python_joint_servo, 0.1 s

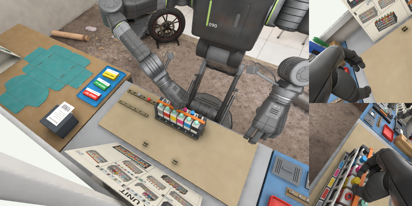R joints 93 36 -104 104 108 -44 -31, 406 -25 128, 0 0 -100, 0 100 0, 9, tips 15 29 124, 16 63 126, 6 44 64, -10 41 58, -22 41 53. L joints 114 68 -113 130 61 -67 68, 422 257 203, 0 0 -100, -100 1 0, 40, tips 15 -19 124, 24 -74 125, 6 -74 125, -10 -41 66, -22 -39 59. Torso joints 325. Base. Camera 787 156 772, -44 -35 -83, -53 84 -8
right.servo_j([1.631, 0.620, -1.817, 1.817, 1.877, -0.761, -0.545])
right.gripper.move(0.009)
right.move_thumb(0.015, 0.029, 0.124)
right.move_index(0.016, 0.063, 0.126)
right.move_middle(0.006, 0.044, 0.064)
right.move_ring(-0.010, 0.041, 0.058)
right.move_little(-0.022, 0.041, 0.053)
left.servo_j([1.990, 1.192, -1.973, 2.263, 1.071, -1.161, 1.187])
left.gripper.move(0.040)
left.move_thumb(0.015, -0.019, 0.124)
left.move_index(0.024, -0.074, 0.125)
left.move_middle(0.006, -0.074, 0.125)
left.move_ring(-0.010, -0.041, 0.066)
left.move_little(-0.022, -0.039, 0.059)
torso.move(0.325)
base.move(0.000, 0.000, 0.000)

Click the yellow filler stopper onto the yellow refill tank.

right.servo_j([1.644, 0.624, -1.804, 1.822, 1.888, -0.777, -0.538])
right.gripper.move(0.011)
right.move_index(0.015, 0.065, 0.126)
right.move_middle(0.006, 0.044, 0.066)
right.move_ring(-0.010, 0.041, 0.060)
right.move_little(-0.022, 0.041, 0.054)
left.move_ring(-0.010, -0.041, 0.065)
left.move_little(-0.021, -0.040, 0.060)
